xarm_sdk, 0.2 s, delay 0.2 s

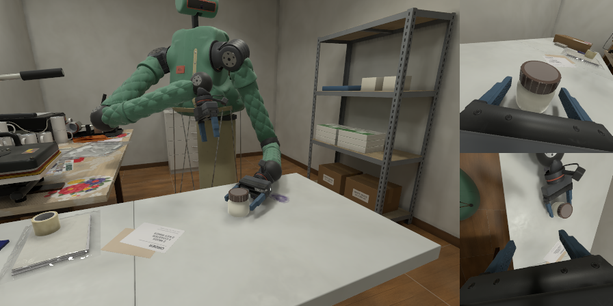R 485 335 959, 21 27 -94, 43 84 34, 88. L 581 502 765, 95 -22 -24, -23 -97 0, 96. Camera 1238 801 1134, -86 -44 -26, -45 89 -2
right.set_servo_cartesian([484.8, 334.9, 958.8, 160.3, 3.2, 151.5])
right.set_gripper_position(678)
left.set_servo_cartesian([581.2, 502.3, 765.1, -180.0, -76.0, -13.1])
left.set_gripper_position(740)

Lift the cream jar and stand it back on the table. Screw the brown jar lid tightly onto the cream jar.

right.set_servo_cartesian([484.3, 334.6, 959.1, 160.3, 3.2, 151.5])
left.set_servo_cartesian([524.2, 515.4, 810.0, -179.7, -71.3, -13.4])
